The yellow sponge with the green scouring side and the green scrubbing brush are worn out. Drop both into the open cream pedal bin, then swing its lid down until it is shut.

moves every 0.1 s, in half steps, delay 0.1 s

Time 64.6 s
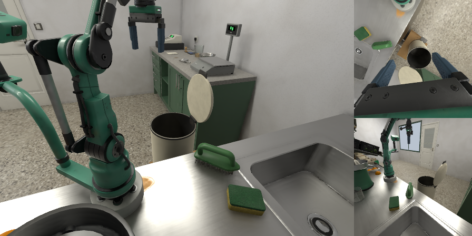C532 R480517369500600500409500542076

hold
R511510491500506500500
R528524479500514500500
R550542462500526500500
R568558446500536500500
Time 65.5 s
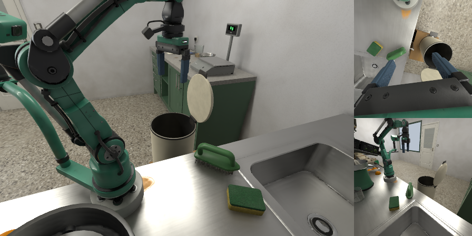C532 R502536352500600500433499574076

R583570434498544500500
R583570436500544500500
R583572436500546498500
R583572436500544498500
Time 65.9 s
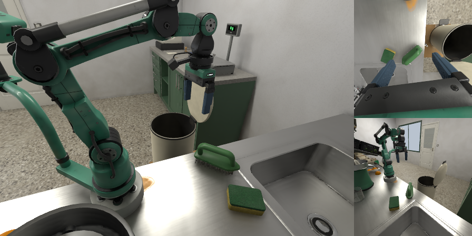C532 R518550339500600500459499591076

R585572436498544500500
R583572436498544500500
R581576438500544498500
R579578438500544498500
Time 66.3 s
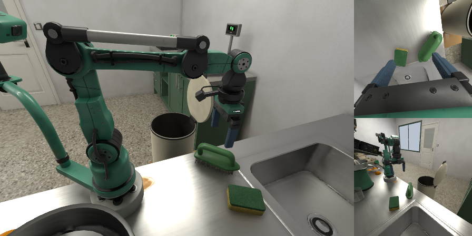C532 R535566326500600500489500599076

R576580443500544500500
R572582445498542500500
R559576455500532498500
R541566469500516498500
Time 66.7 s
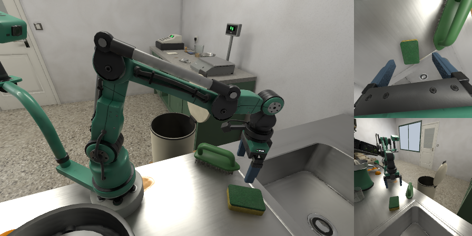C532 R549582315500600500517500599076

R522546483
R511530493
R504516498
hold
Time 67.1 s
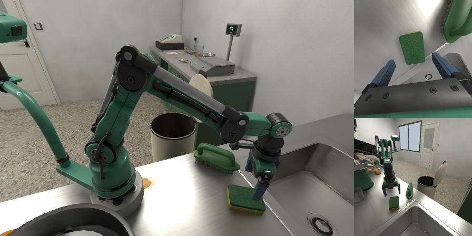C532 R552590312500600500519500598076

R500500500
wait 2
R500512500
R500530502
R500552502
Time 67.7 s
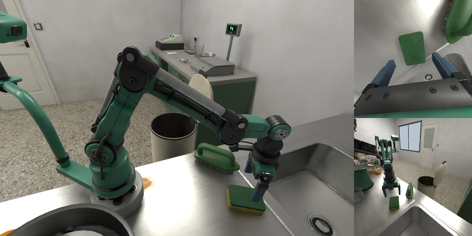C532 R552592312500600500519500598076

R500568502
R498568500
R498562500
R500546500
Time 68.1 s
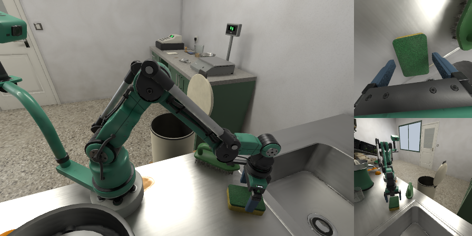C532 R552606313500600500519500598076

R500532500500500500460
R500520500500500500460
R500512500500500500460
R500506500
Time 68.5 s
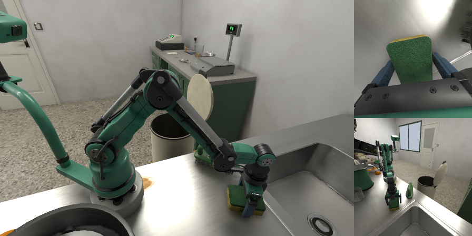C532 R552611313500600500519500598076

hold
R500500500500500500460
R500500500500500500490
R500500500500500500490
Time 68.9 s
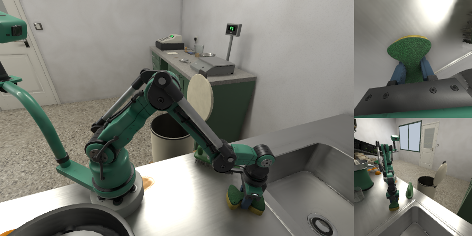C532 R552611313500600500519500598025

R500500500500500500490
R500500500500500500490
R500500500500500500490
R500480500500500500490
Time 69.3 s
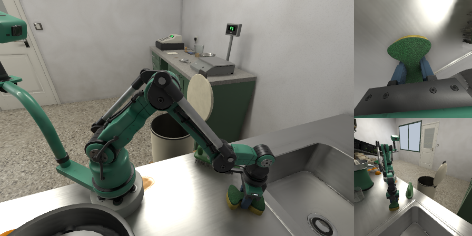C532 R552611313500600500519500598022

R500450502500500500490
R499428506500500500490
R495420509500500500490
R495438509500500500490
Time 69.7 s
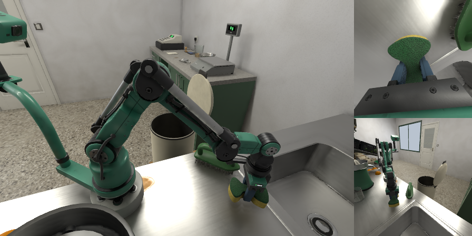C532 R552598314500600500519500598020

R496472504500500500490
R500494502500500500490
R500500500500500500490
R500500500500500500490
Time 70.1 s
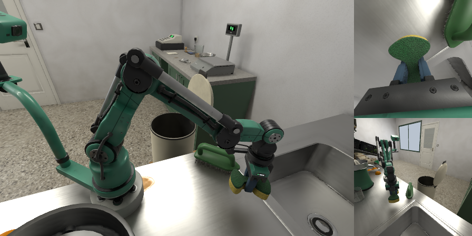C532 R551594314500600500519500598019

R500500500500500500490
R500500500500500500490
hold
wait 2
R500496500
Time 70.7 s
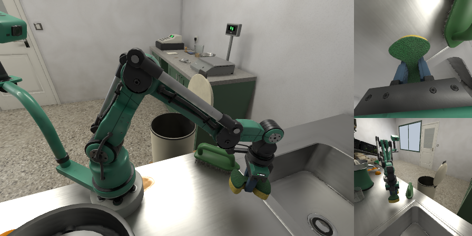C532 R551594314500600500519500598019

R497476506
R492452517
R484426536500502500500
R474414555500504500500
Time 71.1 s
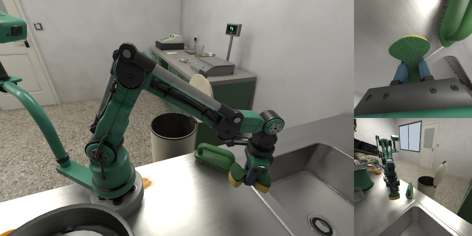C532 R550586318500600500519500598018

R463420579500506500500
R457440594
R451466602500504502500
R446484611500504502500
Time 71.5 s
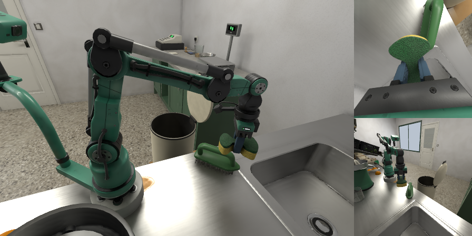C532 R541573335500600499522501598018

R445502613502506500500
R446514609502506500500
R448524609
R446532609500504502500
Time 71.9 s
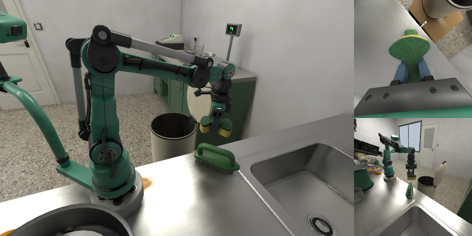C532 R530575358500600499526500597018

R448538605502506500500
R448544605502506500500
R449548603
R449552603500504502500
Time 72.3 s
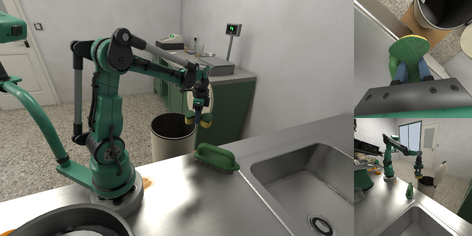C532 R519583379500600500529500596018

R451556598500506500500
R451558596502506500500
R451564594502504500500
R452568592500504502500
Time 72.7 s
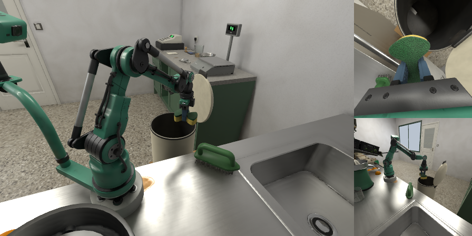C532 R509595399500600500532500595018

R456576588500504502500
R459580579502504500500
R463586567502504500500
R472584552
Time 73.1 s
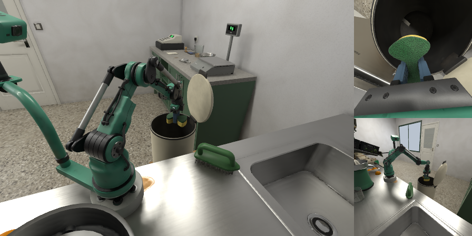C532 R501611415500600500535500594018

R482574532
R492556515500500500540
R498530504500500500540
R500510502500500500540
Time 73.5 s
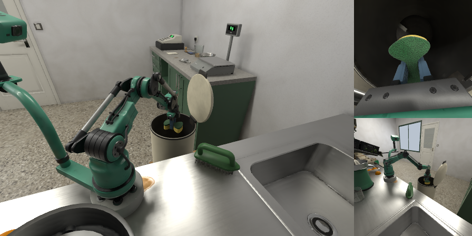C532 R498623420500600500535500593027

R500500500500500500540
R500498500500500500525
hold
hold
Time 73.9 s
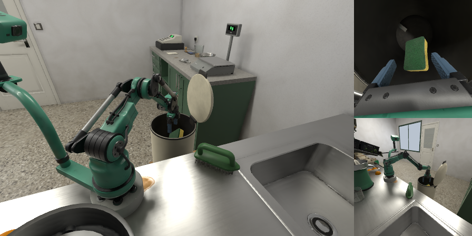C532 R498623420500600500535500593076

hold
hold
hold
hold
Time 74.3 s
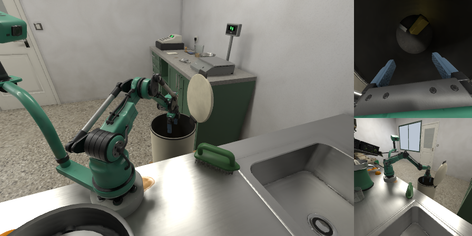C532 R498623420500600500535500594076

hold
hold
hold
R503478494
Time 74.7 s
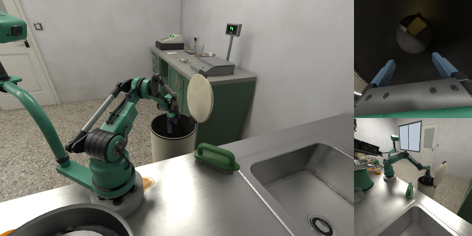C532 R498623420500600500535500594076

R506452485
R516430464500502500500
R524420443500504500500
R532418426500504500500
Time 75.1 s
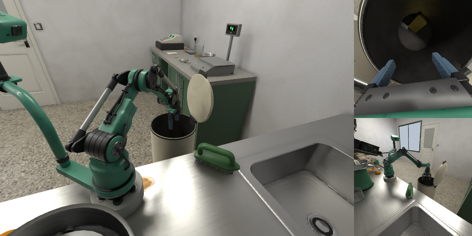C532 R501610413500600500537500593076

R537424419500504500500
R540428411500504500500
R542434409500504500500
R544440408498504500500
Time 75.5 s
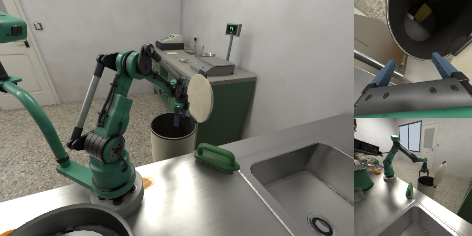C532 R509595396500600501539499592076

R547442406498504500500
R547448406498504500500
R551450403500504498500
R553456403500504498500
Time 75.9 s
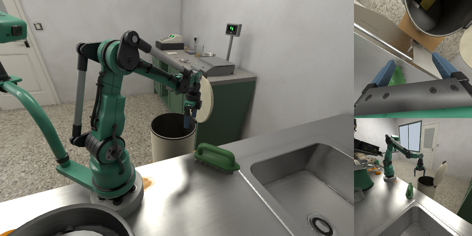C532 R519584376500600500542500591076

R555460401500504500500
R553470403498504500500
R552478407498504500500
R544492426
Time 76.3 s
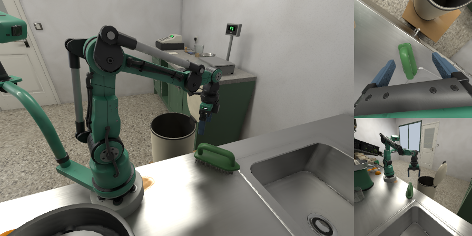C532 R530578357500600500545500590076

R530506448
R519514470
R509514487
hold
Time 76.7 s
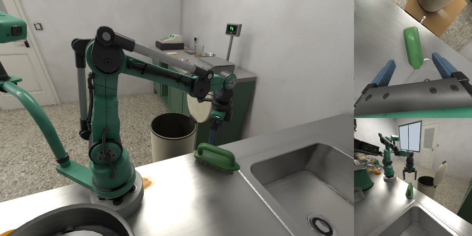C532 R534579349499600500545500589076

R502504500
hold
hold
R508516497500502500496
